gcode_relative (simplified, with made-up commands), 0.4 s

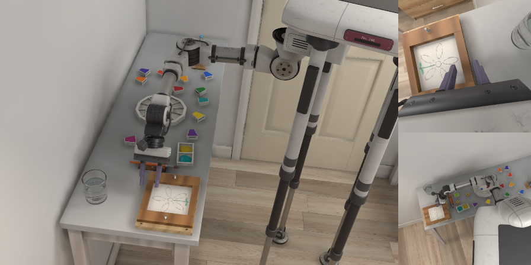R 479 566 54, -17 50 -85, 95 31 -1, 38. Base. Camera -74 1442 1099, 32 -71 -63, -89 -44 5

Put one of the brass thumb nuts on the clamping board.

G91 G1 X11.5 Y-55.8 Z14.7 A-1.3 B-0.2 C-14.4 S50.2
